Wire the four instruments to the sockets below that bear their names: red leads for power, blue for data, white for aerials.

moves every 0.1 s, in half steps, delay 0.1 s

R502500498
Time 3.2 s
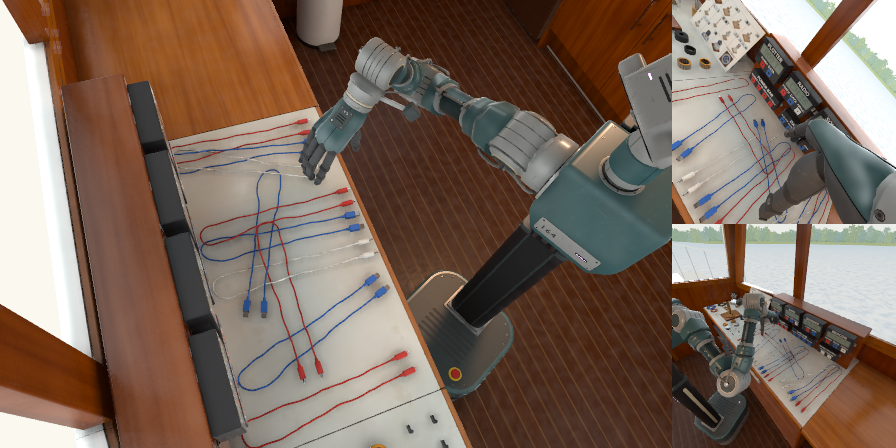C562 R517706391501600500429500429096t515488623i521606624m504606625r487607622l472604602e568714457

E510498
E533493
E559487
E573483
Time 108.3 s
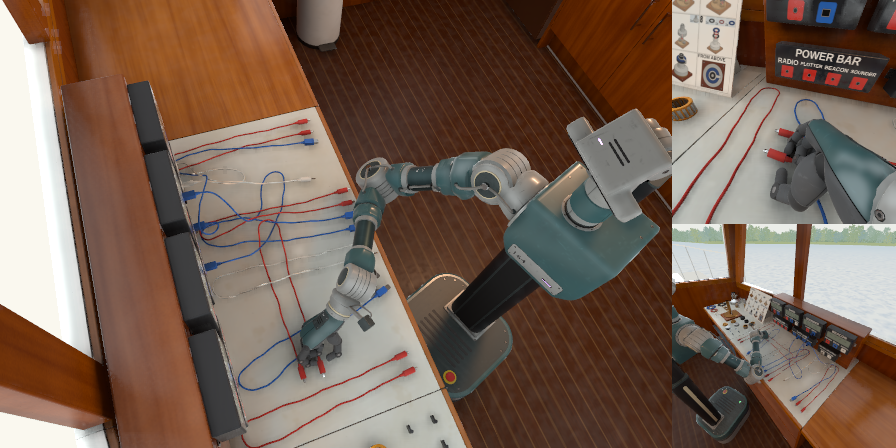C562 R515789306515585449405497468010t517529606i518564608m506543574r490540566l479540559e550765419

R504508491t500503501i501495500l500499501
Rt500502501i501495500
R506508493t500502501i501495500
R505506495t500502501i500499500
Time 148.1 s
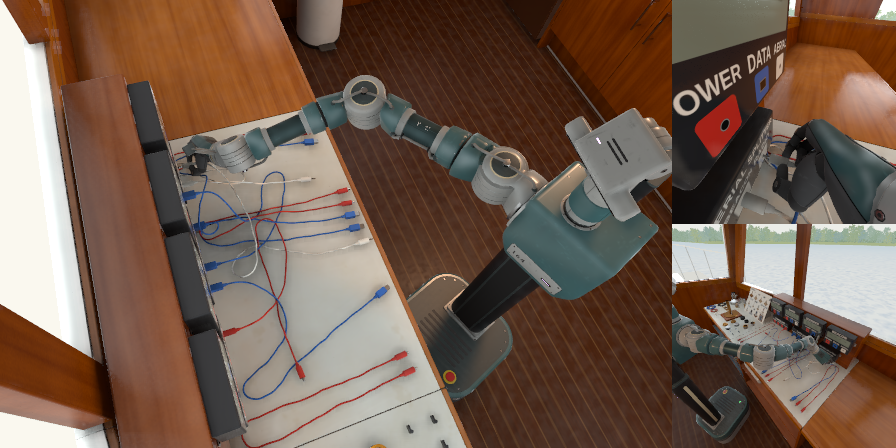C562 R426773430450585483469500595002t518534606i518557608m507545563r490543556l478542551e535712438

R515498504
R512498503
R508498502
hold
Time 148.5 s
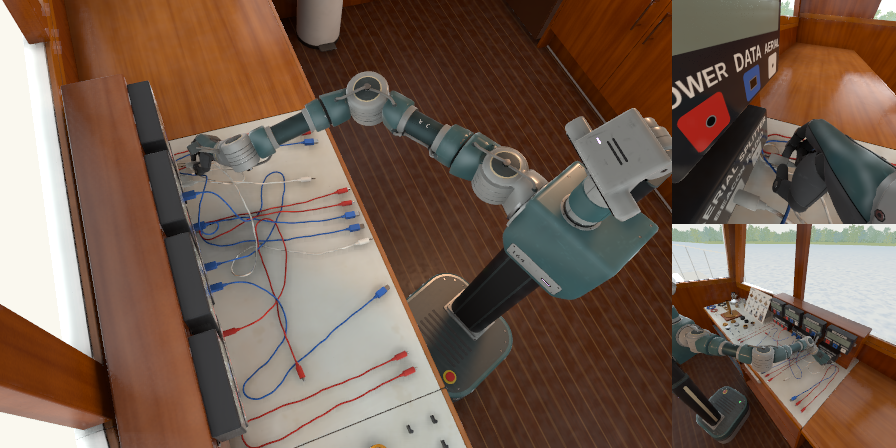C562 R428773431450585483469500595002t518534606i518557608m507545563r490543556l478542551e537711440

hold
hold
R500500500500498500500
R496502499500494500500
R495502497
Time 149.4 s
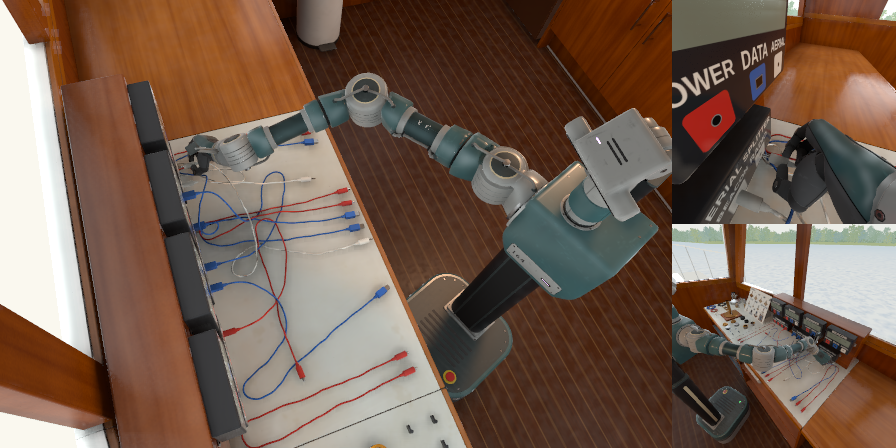C562 R426773431450585482466500594002t518534606i518557608m507545563r490543556l478542551e536712439

hold
R500496498
hold
hold
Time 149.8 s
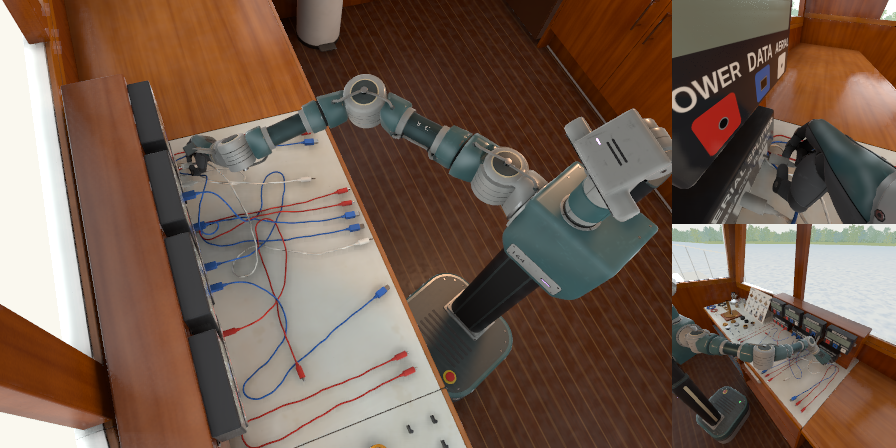C562 R425773430450585482466500594002t518534606i518557608m507545563r490543556l478542551e535711437

hold
R497498495t500505497i502493496
R494498492t500510495i502488493m500500501r500500501l500500501
R492496490498502501500t501516491i503483489
R491496487t503519489i504480486
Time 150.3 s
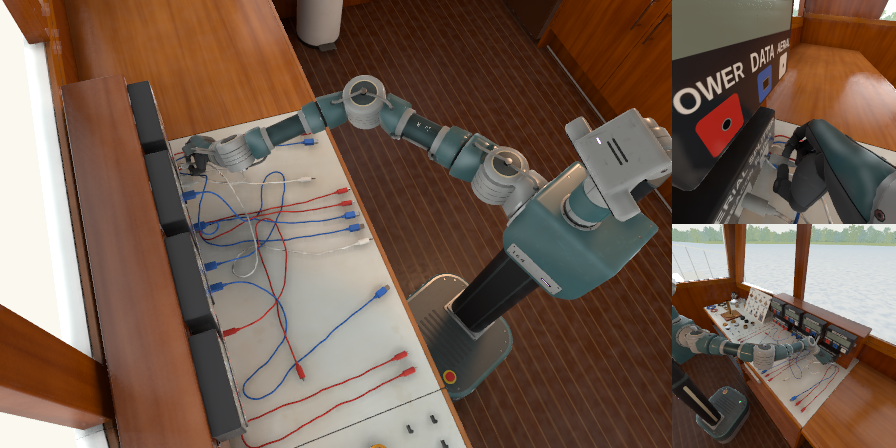C562 R425773430450585482467500594002t517534606i519557608m507545563r490543556l478542551e535711436

R489498485499504504500t504522486i504477483r500500499l500500499
R490500483499506504500t506525483i506475479m500500499
R490498483499506504500t507527481i507473477
R488498481498504501500t508529478i508471473
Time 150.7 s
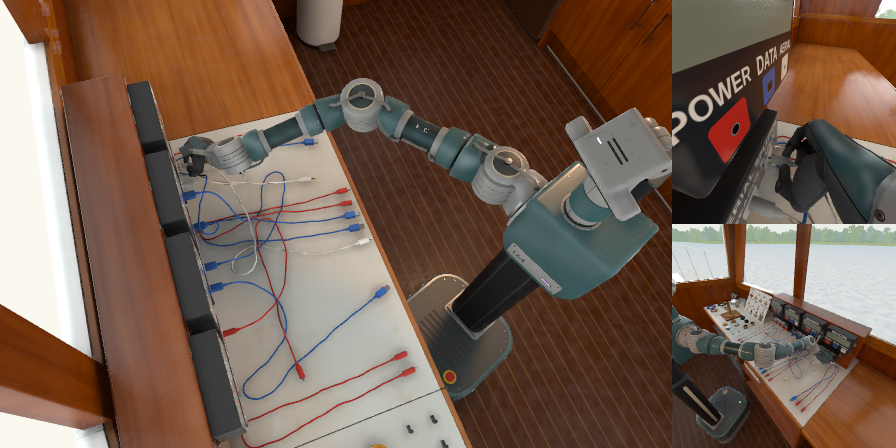C562 R423773430448584483470500595001t515535605i518558608m507545564r490543556l478542551e533712434

hold
Rt508529478i508470474
Ri508470474
hold
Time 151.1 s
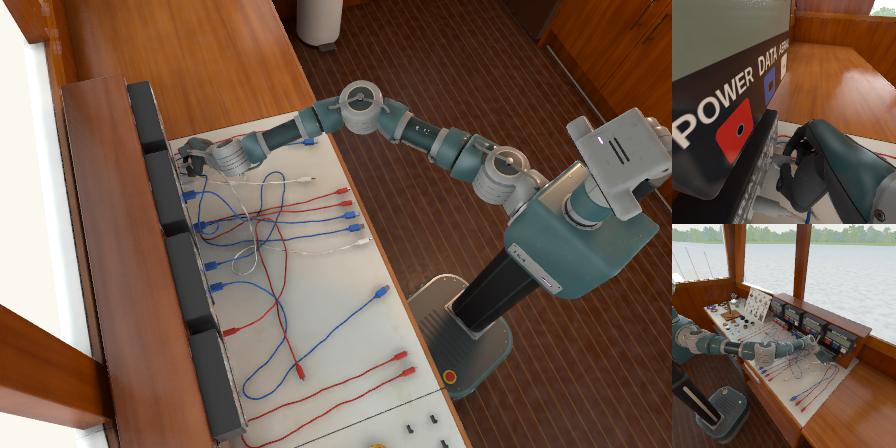C562 R423773429447583484473501596000t514537604i518559608m507545563r490543556l478542551e532712433

hold
R491498485
hold
hold
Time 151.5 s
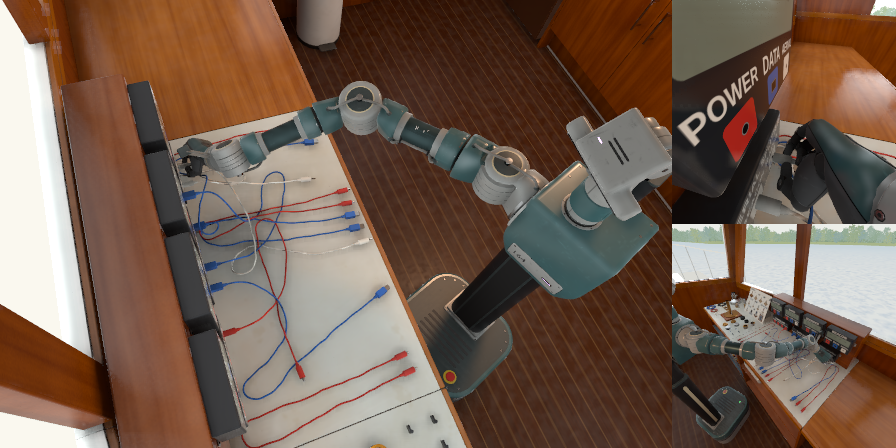C562 R422773428447583484472501596000t514538604i518560608m507545563r490543556l478542551e532712432

R501498496t506521485i506474481
R505498503498500499500t502508496i502489495
R505498503t500499500i500500501
R507498504501500498500i500502500
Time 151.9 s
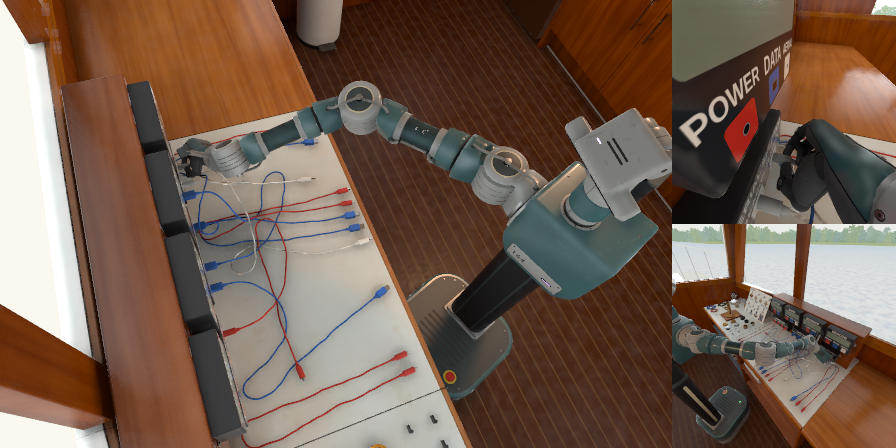C562 R422773428447583483472502596000t514538605i518560608m507545563r490543556l478542551e532712433

R511498505503496495500t500499499i500503500
R518500509504494491500t500498499i500503499
R526498513505490487500t500493501i499505499m500500502r500499501l500499501
R528498513506490485500t502491503i499504500m500499506r500497503
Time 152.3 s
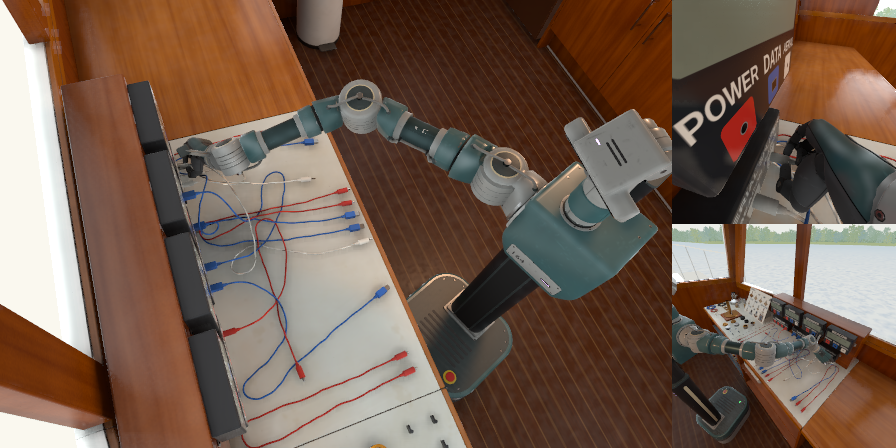C562 R423773429450585483470501595003t514535605i518563608m507545563r490543556l478542551e533712434

R520498509505492489500t502494501i499502500r500498506l501498505
Rt502498500m500500506r500499504l501499504
Rt502500500i500499500m499500506r500500503l501498504
Rr500500502l501499503
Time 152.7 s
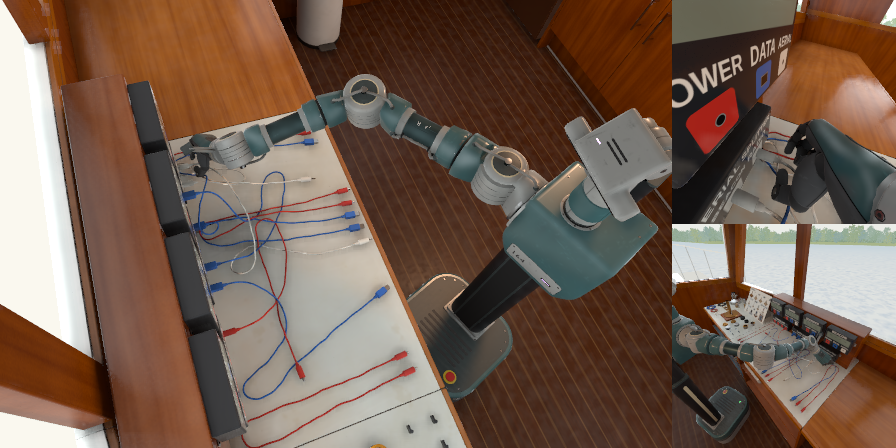C562 R427774432458589484465501594012t516528606i517566608m507544569r490540561l478540555e535711437

Rt501502500i500497500m500500504r500500505l501500504
R502496499t501505500i501495500
R500498498m500500501
R500498498i501495500l500500501
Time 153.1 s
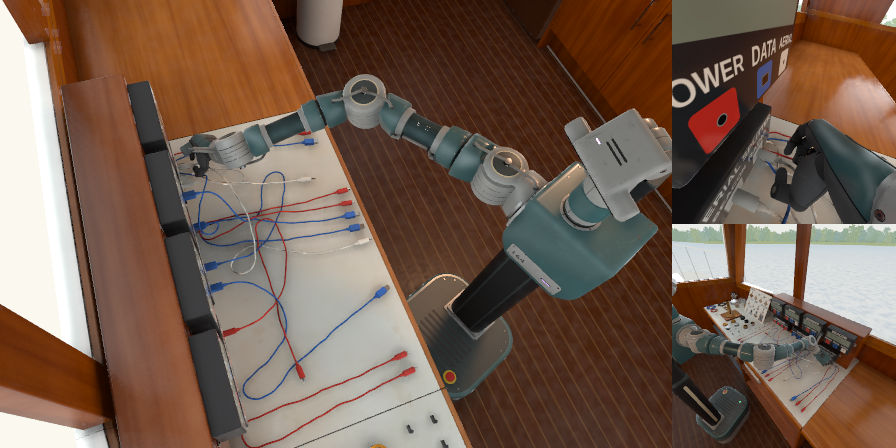C562 R427774431458589484465501594009t517530606i518564608m506544574r490540565l479539559e535711437

R500498498t500502500i501495500
Ri500495500
R500498498t499502500i500495500
Rt499503500i500495500
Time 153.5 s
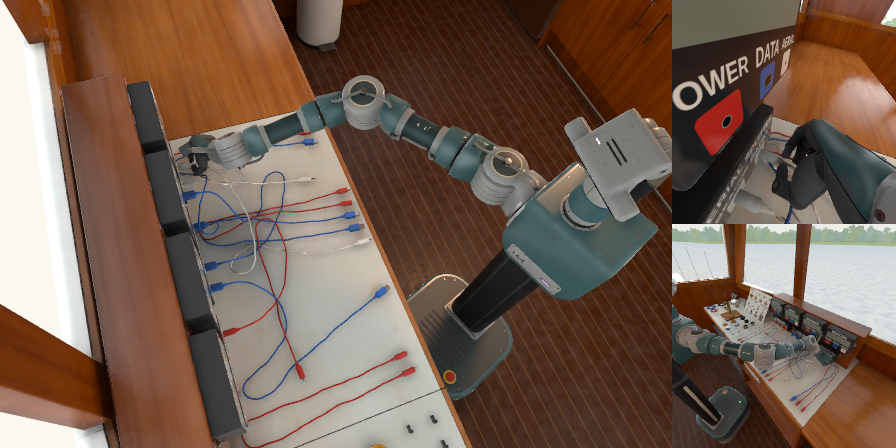C562 R427774431458589484465501594002t518533606i519558608m506544574r490540566l479539560e534711436

R502498499501502502500t500503500i501495500
R501498496501504502500t500501500i500496500
R498498493500504502500t501505497i501495496m500500499r500500499l500500499
R497498489500506502500t502512493i503488492m500500497r500500497l500500497
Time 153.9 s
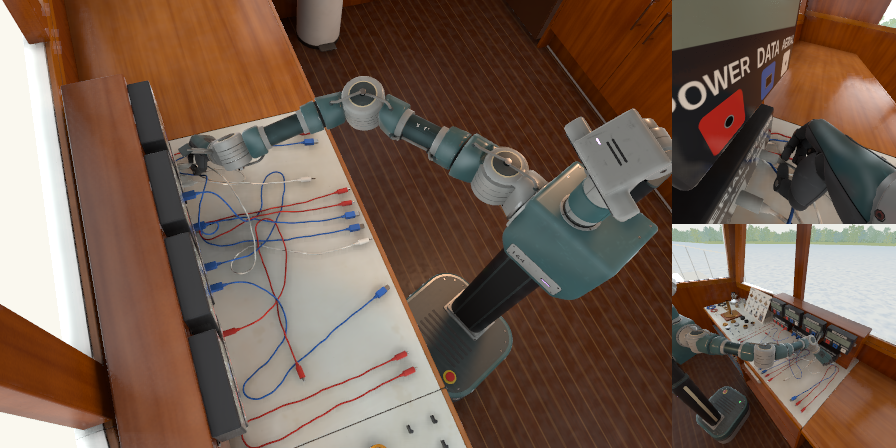C562 R426774431457589485467500594000t517535607i519554609m506543574r490540566l479539560e534711436

R495498486499506504500t503519489i504482487l501500497
R493498486499506504500t503518489m500500497r500500497
R491498485499506504500m500500497r500500497l501501497
R488498481499504504500t504518489m500500497
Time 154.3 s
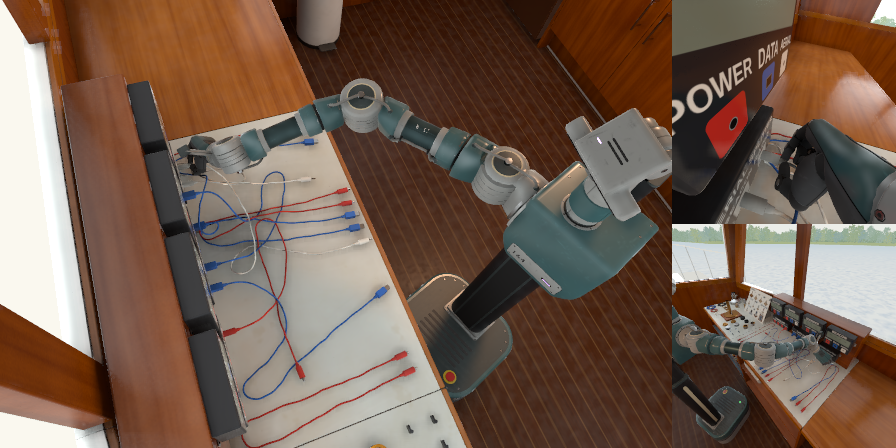C562 R426774431454588487471500596000t516537605i519553607m506543571r490540563l479539557e533712434

R487498478497504503500m500500497r500500497
Rm500500497r500500497l500500498
hold
Rm500500497r500501497l500500498
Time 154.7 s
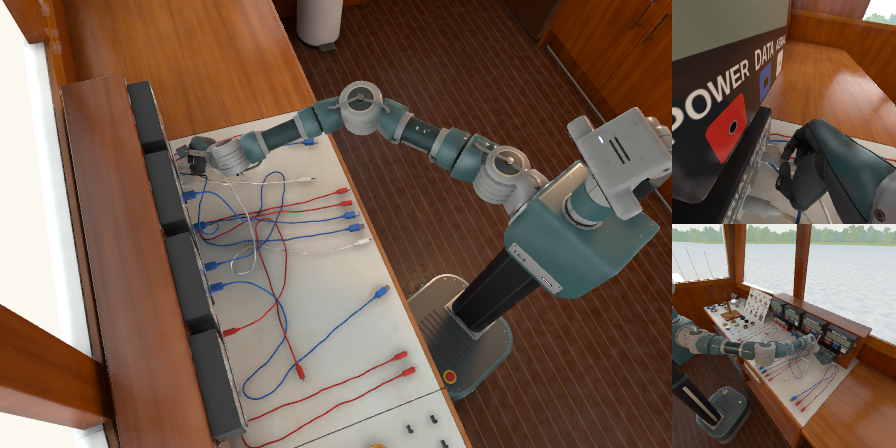C562 R425773431453587488476500597000t516538605i519553607m506544567r490540560l479540554e532712432

hold
hold
R496498491500500500500t504515491i503485489
R506498500t503506496i501495495m500500502r499500503l500500503
R508498502500500500500t502495500i499508499m500500504r500499504l500499503
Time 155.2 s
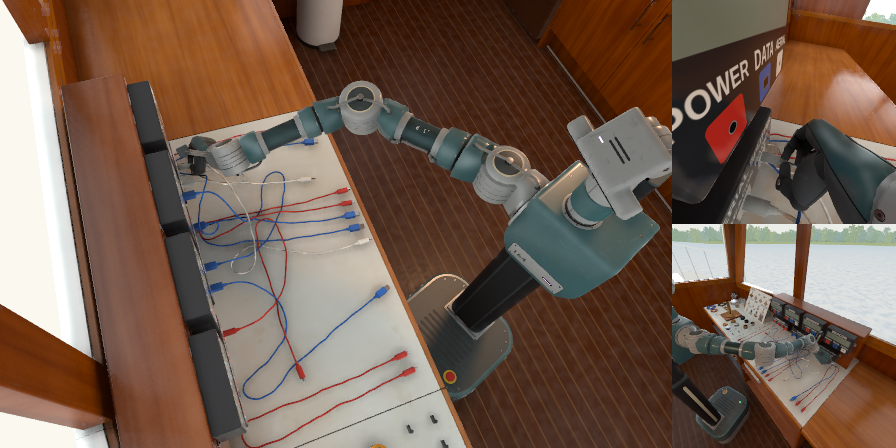C562 R425774431452587488476500597000t516538605i519553607m506544565r491541557l479540552e532712433

R509494498t501490502i498512500m500500509r500499508l500499506
R517484498t501489503i498513501
R532470502
R564454500t500498500i499503501m500500502l500500502
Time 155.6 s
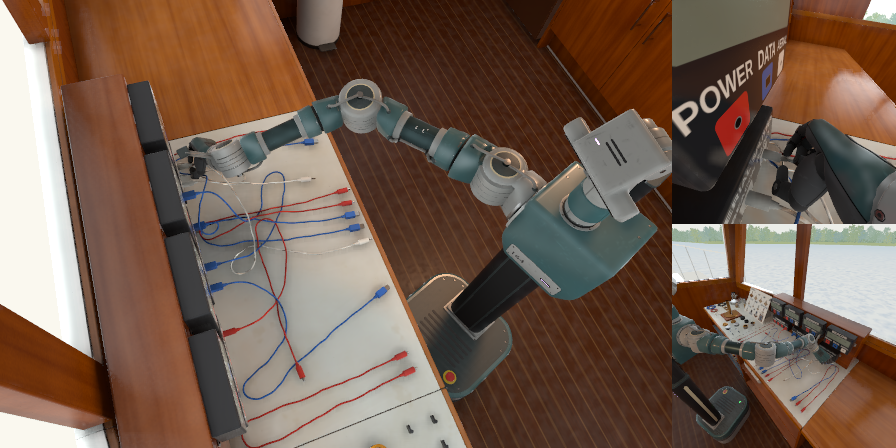C562 R426773429453587488475500597009t517530606i518564607m506543572r490540564l479539558e533711435

R593444491496504501500i500499500
R617448479480518505500t500501499i500498500
R626460467463532507500
R624474460447548505500
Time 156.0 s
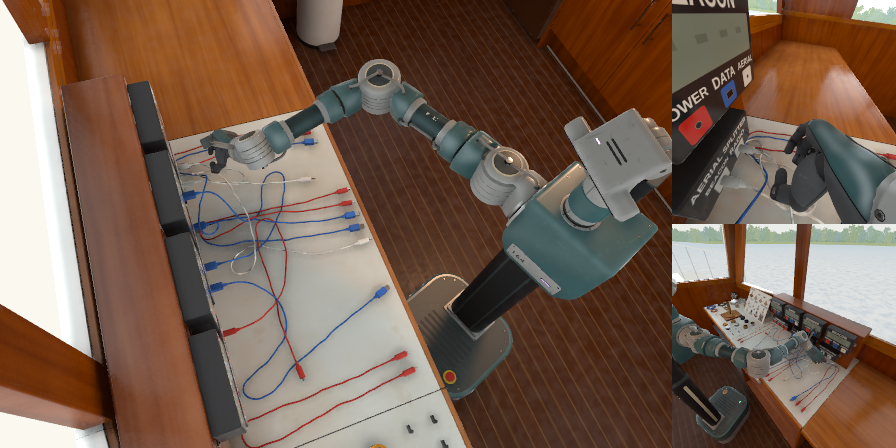C562 R444763428450586486480505598012t517528606i517566608m506543574r490540566l478539560e545709449

R614482459439560503500
R604490459438570501500
R598496457439574497500
R592498456440578491500
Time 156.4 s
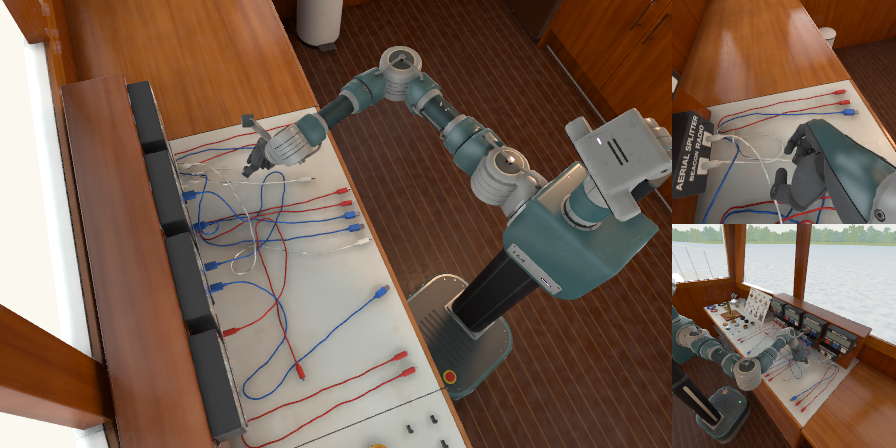C562 R467759420439576476518542589011t517528606i517566608m506543574r490540566l478539560e555708458

R590500455446582486500
R586500456451584481500
R582502455455586476500
R578504454460588469500
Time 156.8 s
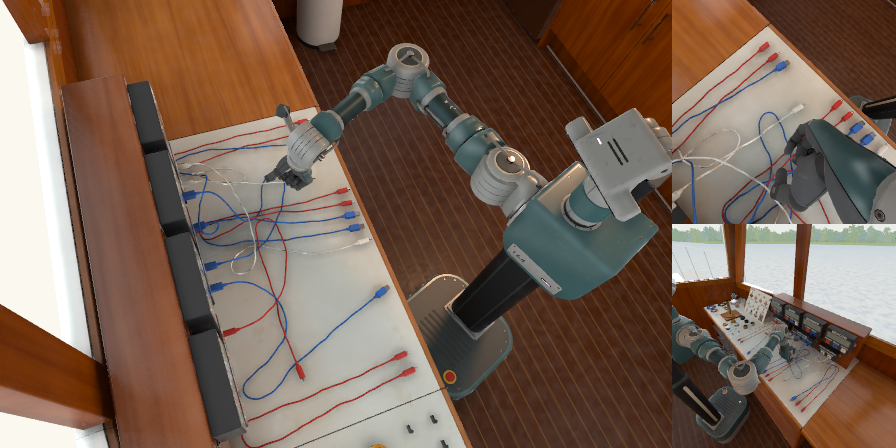C562 R484759411433573484561566544011t517528606i517566608m506543574r490540566l478539560e559708460

R576506454466588464500
R572506453474588458500
R570508454479586453500
R568512453487584447500
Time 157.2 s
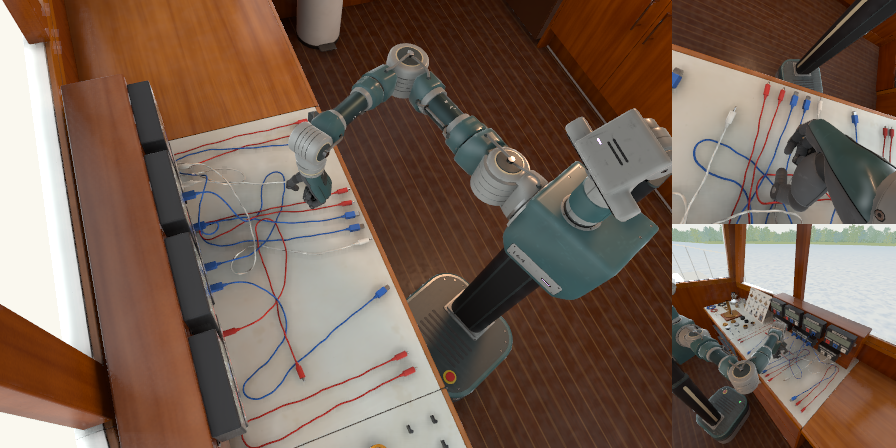C562 R500760403448586503584551482011t517528606i517566608m506543574r490540566l478539560e558708459

R567516455492582442500
R565520455500580438500
R565524457504576435500
R563532456509568434500
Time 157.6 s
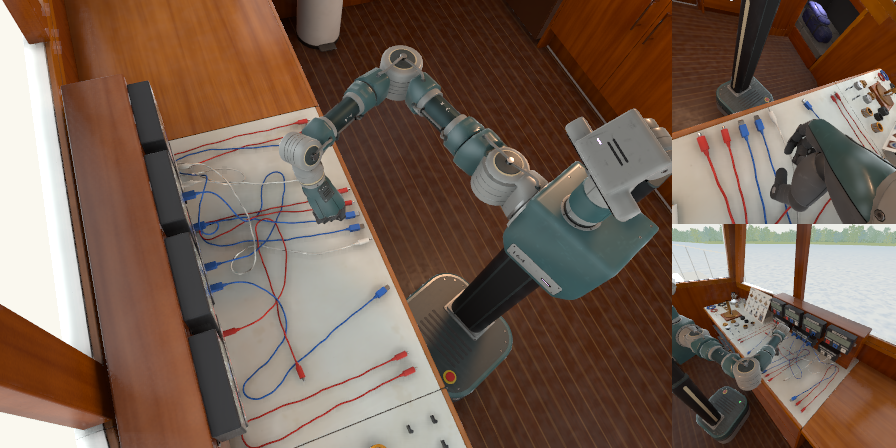C562 R515764394492598516572517433011t517528606i517566608m506543574r490540566l478539560e554707457

R562538458513558435500
R555544465513544448500
R544546474511528464500
R529538485505514483500
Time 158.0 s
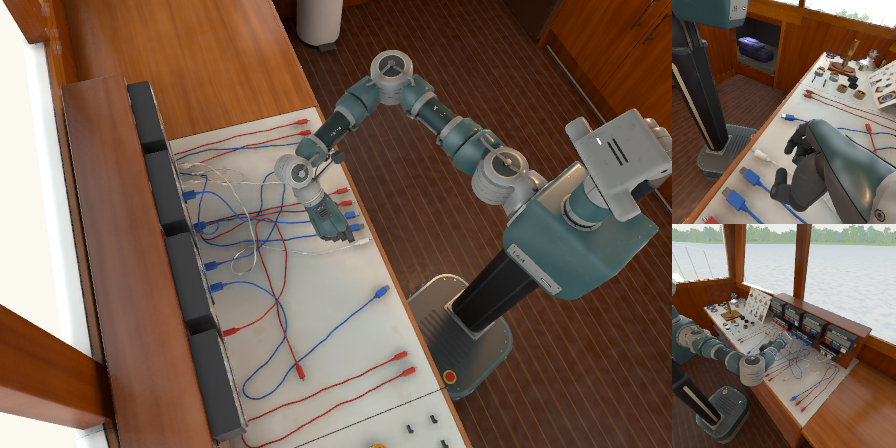C562 R529771386542589517541498409011t517528606i517566608m506543574r490540566l478539560e550708453

R517528492
R509516496
R504508499
R502502499500500500500
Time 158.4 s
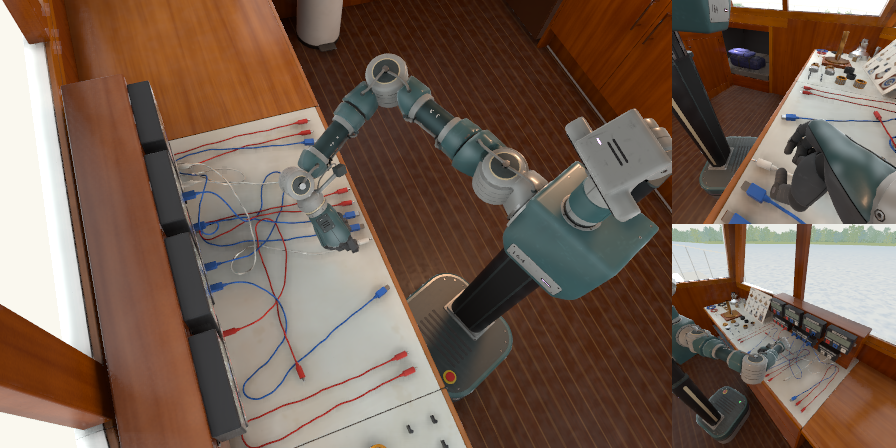C562 R533777384550585516535497406011t517528606i517566608m506543574r490540566l478539560e548709452

hold
hold
hold
R526502503516502508500
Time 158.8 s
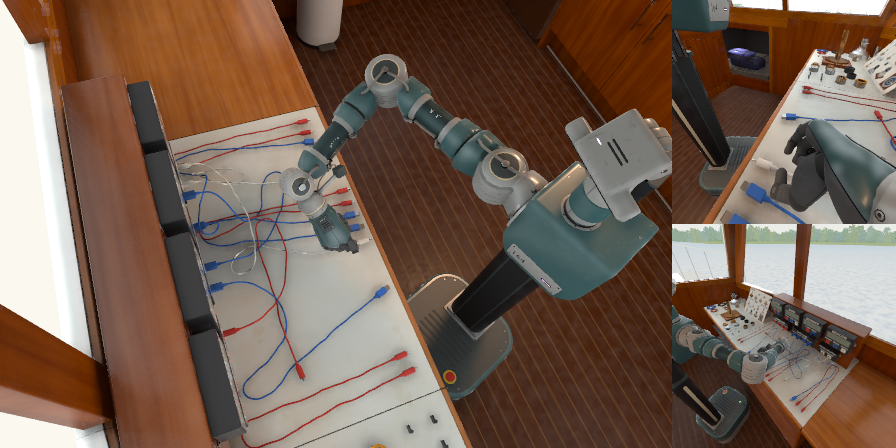C562 R533778384551585516535497406011t517528606i517566608m506543574r490540566l478539560e548709452

R546510506534504513500
R544522505534504513500
R524534504524502510500
R510538502513500505500
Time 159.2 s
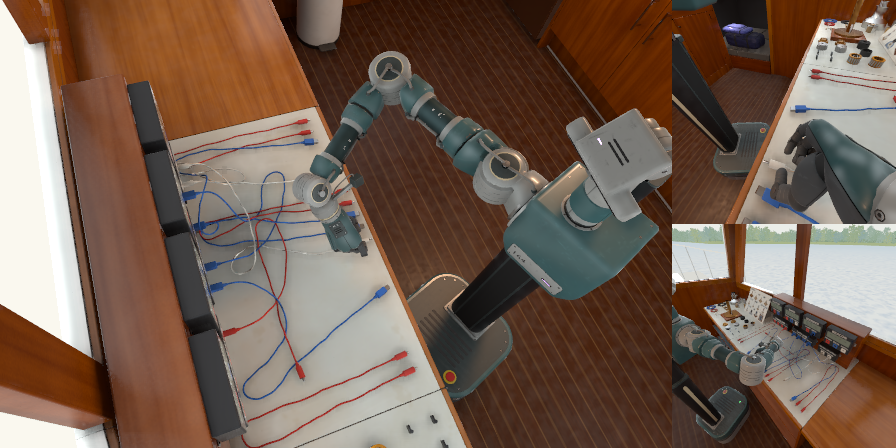C562 R540781385545584531532517407011t517528606i517566608m506543574r490540566l478539560e550708453

R504532501
R502522500
R503516497
R507510487496500499500
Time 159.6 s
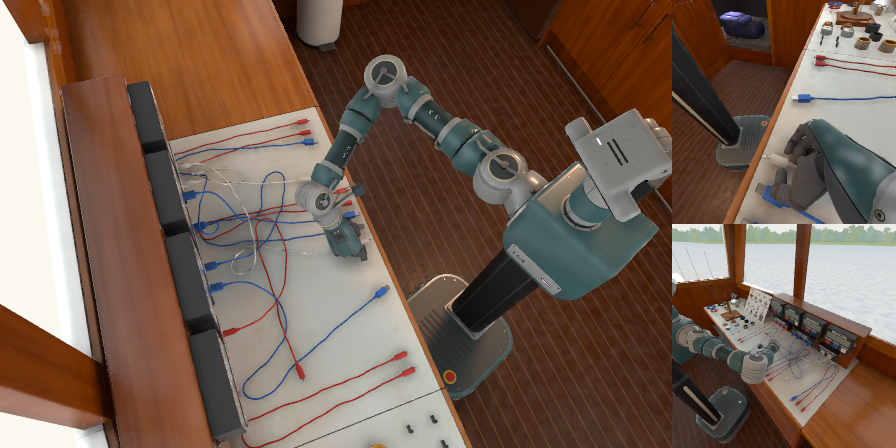C562 R540787386544583534532521408011t517528606i517566608m506543574r490540566l478539560e548709452

R510506476490500498500
R511502472485500494500
R513504474479500493500
R512504476473502491500
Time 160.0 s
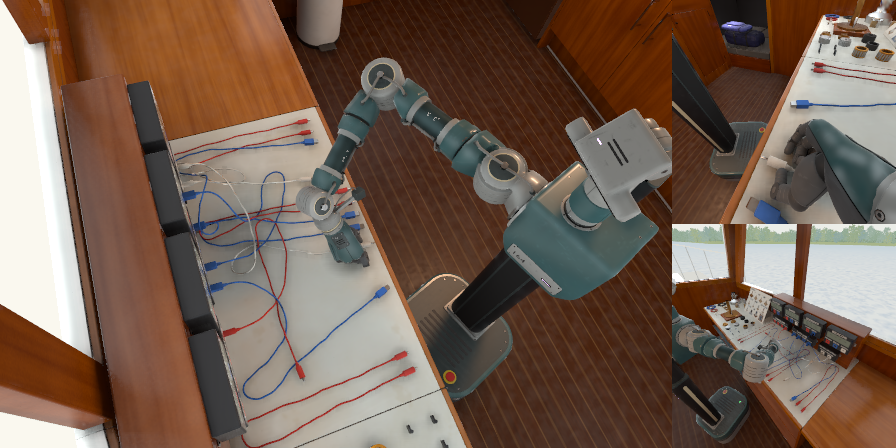C562 R541788381546584528533513406011t517528606i517566608m506543574r490540566l478539560e546710450

R510500478471502491500
R508486486481500493500
R503472497494500499500
R494462515505502503500
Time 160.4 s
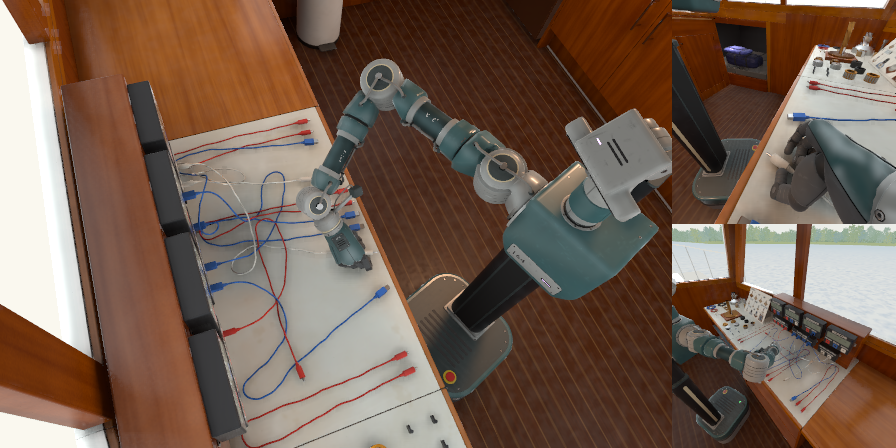C562 R543787377551585515533497406011t517528606i517566608m506543574r490540566l478539560e546710450

R486462538515506504500
R473472563525512507500
R463486579530516510500
R468504568527514509500
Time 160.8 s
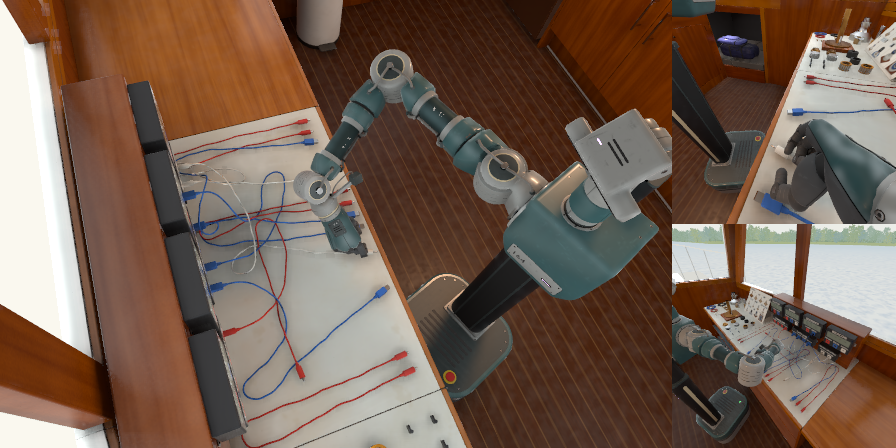C562 R539781386549584522527509404011t517528606i517566608m506543574r490540566l478539560e551708454

R481518543517508504500
R493526519510502502500
R499526506504500501500
R502522499
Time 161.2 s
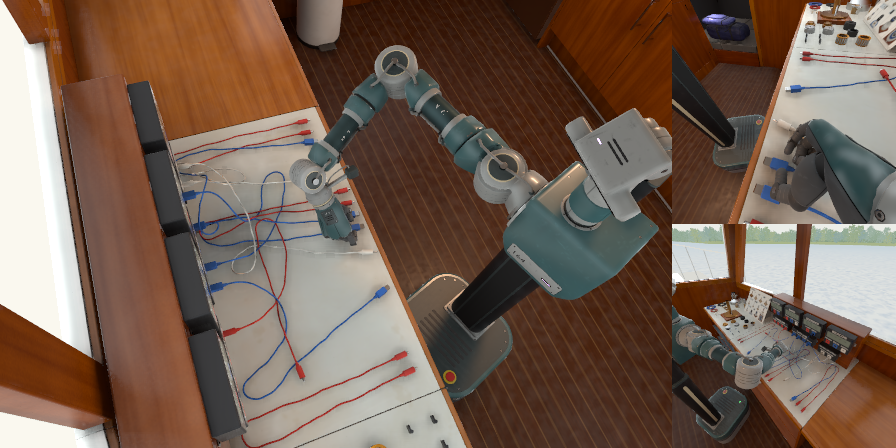C562 R535785395548583529521521405011t517528606i517566608m506543574r490540566l478539560e554706456

R503518497
R505510487496500499500
R508504477488500497500
R509504473470500494500
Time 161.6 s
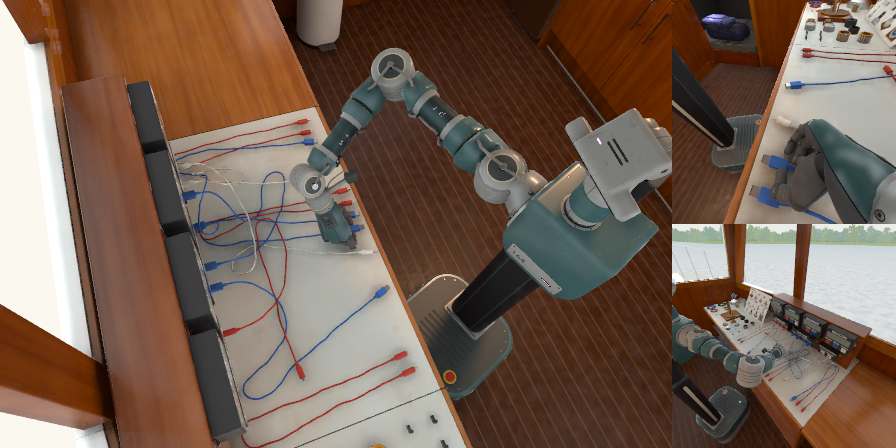C562 R535788393548583527521519404011t517528606i517566608m506543574r490540566l478539560e552707455

R510508476457500491500
R505506487467500493500
hold
R502500499
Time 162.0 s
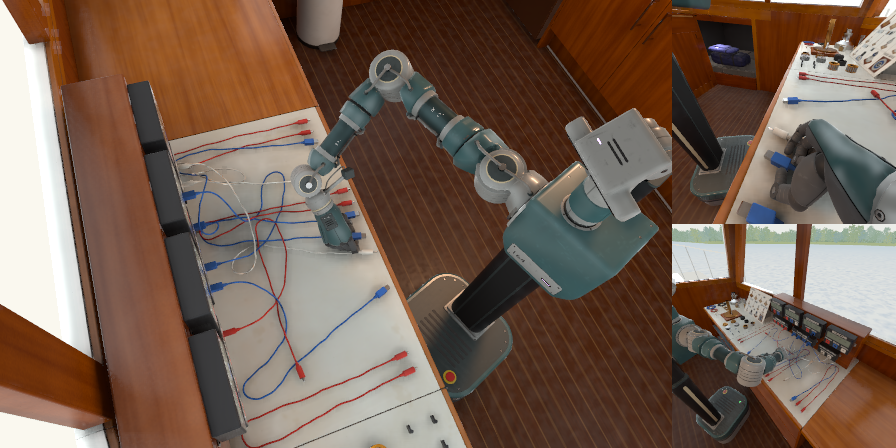C562 R536789389552585509522496403011t518528606i517566608m506543574r490540566l478539560e551708454

hold
R502500499500502500500t500502500i500497500
R502500499500512500500t500504500i501495500
R500500498500522500500
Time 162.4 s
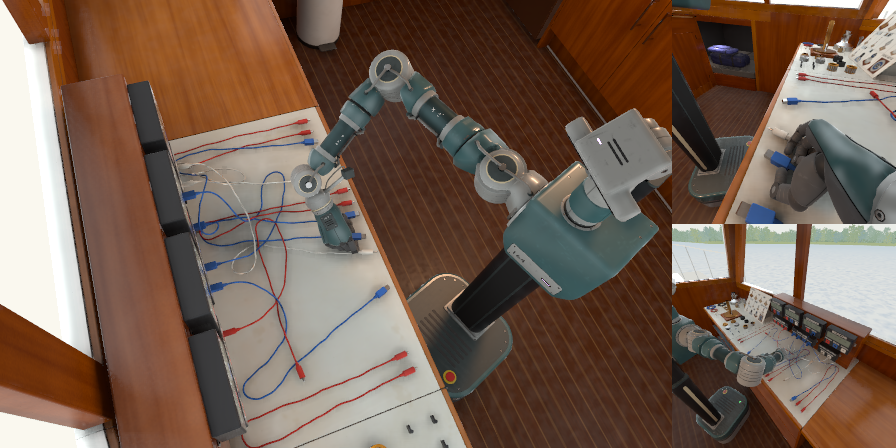C562 R536789388552585508521496402010t518529606i518564608m506543574r490540566l478539560e551708454

R502500500500520500500t500504500i501495500
R502500500500512500500i500495500
R502500499500506500500t500499500i500498499
R502500499500504500500t500504498i501494497m500500498r500500498l501501498
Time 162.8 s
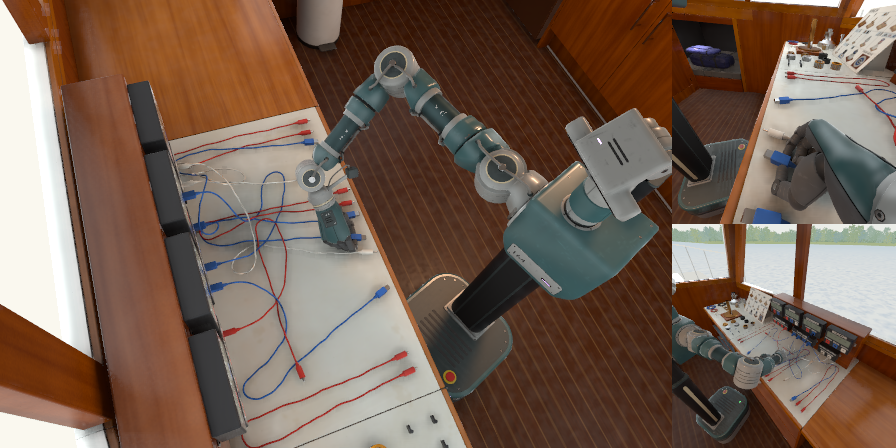C562 R536789388553585502509496400005t518532606i518560608m506543574r490540566l478539560e554706456

R502498499t501510496i502490495m500500497r500500497
R502494501t500508497i501492496m500500497l501500497e505506505
R502486499t500504499i501495498m500500497r500500497l501500497
R500476500t500504498m500500497r500500497
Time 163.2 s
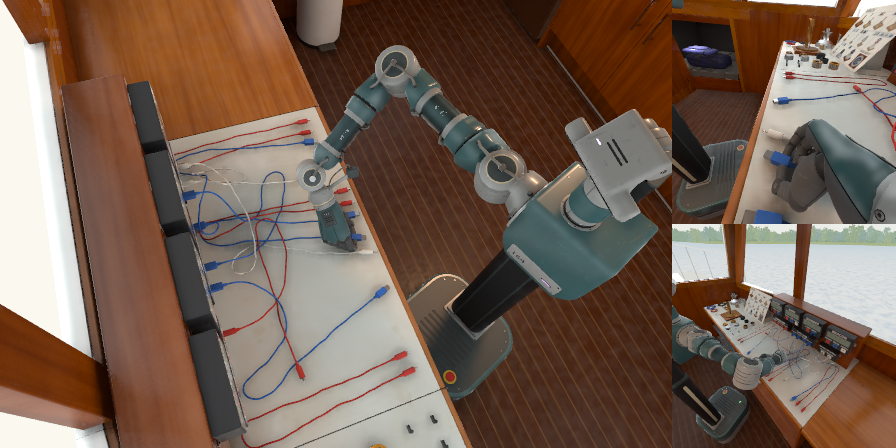C562 R536789388553585501508496400004t518532606i518559608m507543571r490540563l479539557e555706457

R496462499m500500497l500500498
R488450497499496504500m500500497r500500497l500500498
R471440493497474518500
R455436489493450533500m500500497r500501497l500501498
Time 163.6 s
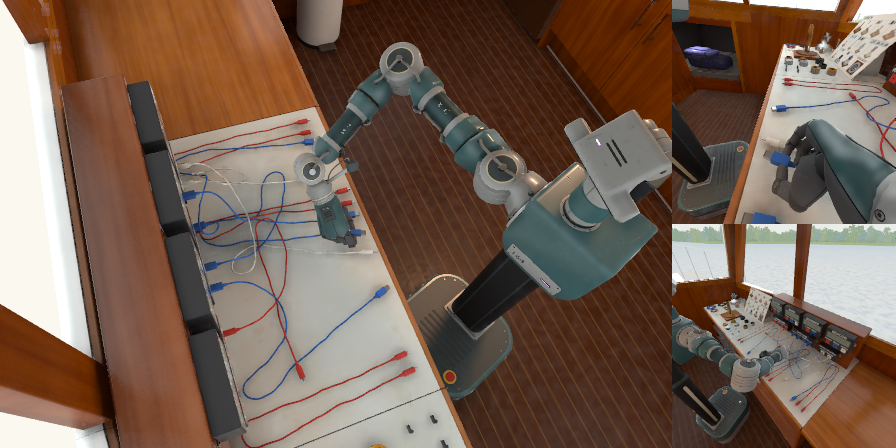C562 R534780388551586502510496401004t518533606i519560608m507543568r491540560l479540554e557706459

R448446485493430533500m500500497l500501498
R450462485502420525500i501494497m500500497
R452476486521414507500t501505497i501493496m500501498r499501499l500501498e406524416
R456482487539410500500t500506497i501492496e397522389
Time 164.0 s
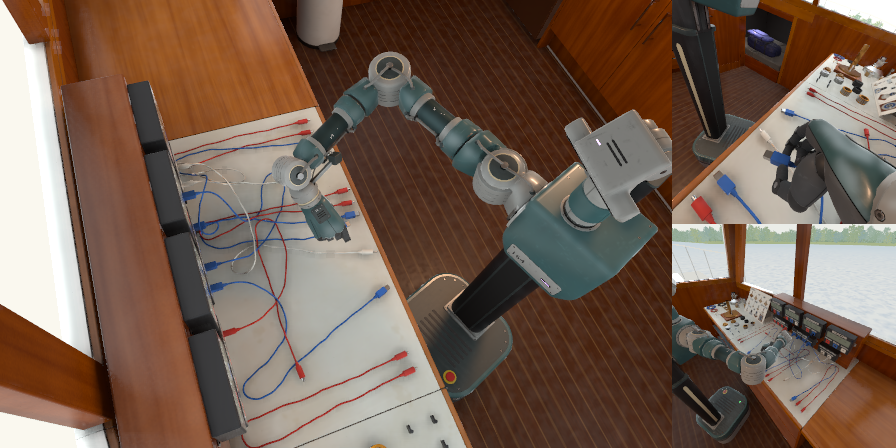C562 R522771386526594520557502418004t518533606i519560608m507543564r491541557l479541552e549708452

R456486487548404506500t500507496i501491495m500501499r499501499l500501499e407514381
R457488489545398518500t501509496i502490495m500501499r500501499e431506398
R458488493531394533500t501510495i502489494r500502499
R456488495515392539500
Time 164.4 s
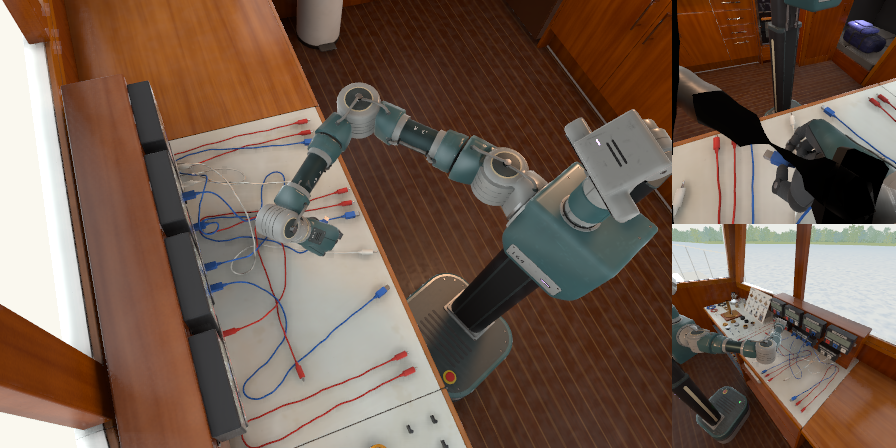C562 R511768385492583555594525477004t518533606i518559608m507545563r490542556l478542551e531711431

R455492497501392537500
R452494496494396530500
R448496495493400519500t501508496i502490495
R445496496496404509500t501509495i502489494
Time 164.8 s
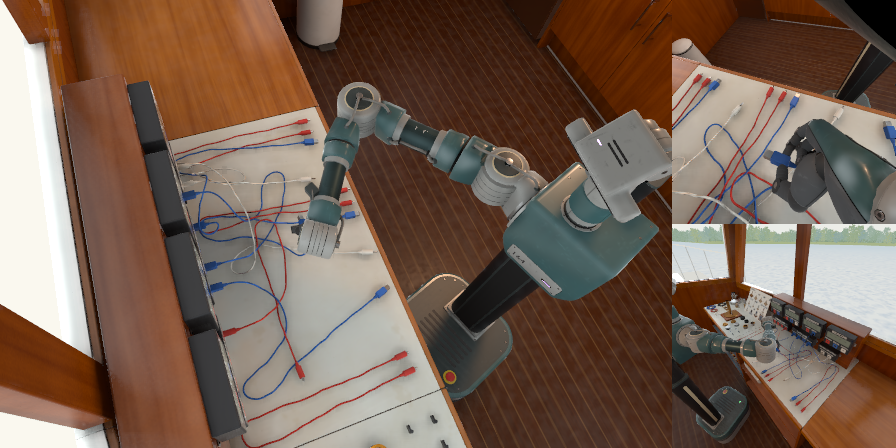C562 R499766384438574528576547544005t518533606i518559608m507545563r490543556l478542551e531710430

R443498496500410500500t501510495
R439498495508414494500
R434500491518418488500
R430502490527420484500
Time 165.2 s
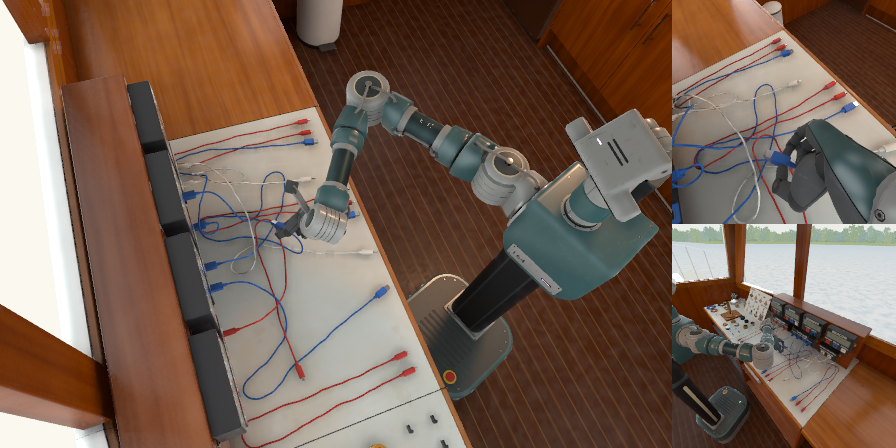C562 R486766381435574487536546582005t518533606i518559608m507545563r490543556l478542551e536710438

R425506487536424489500e489496487
R419508485544426497500e482498475
R411512483547432504500e476500465
R407520484546444508500
